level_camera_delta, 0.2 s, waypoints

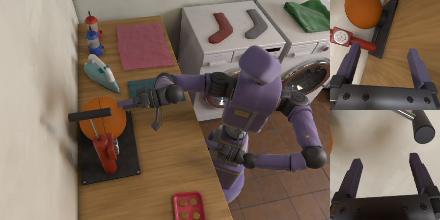R -129 669 518, -97 17 -16, -7 -86 -51, 68. L 210 931 517, -86 13 50, 29 92 26, 68. Camera 1904, 2 80 60, 100 -2 0

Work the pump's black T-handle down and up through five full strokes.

R508486480484504504500 L500500500
